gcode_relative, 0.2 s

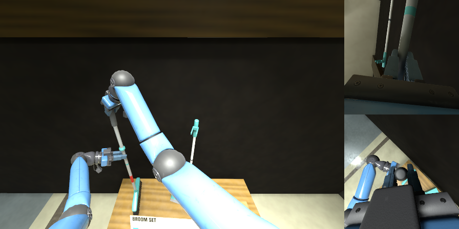R 644 287 881, 36 52 -77, 82 -57 0, 25. L 647 292 559, 37 -88 -30, 92 39 0, 17. Base. Head 0 34. Camera 119 1 1221, 82 0 -57, 0 -100 0

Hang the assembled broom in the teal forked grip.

T1 G91 G1 X2.5 Y3.3 Z-0.5 A-2.4 B2.1 C0.0 S0.0
T2 G91 G1 X0.0 Y0.0 Z0.0 A0.0 B0.0 C0.0 S0.4
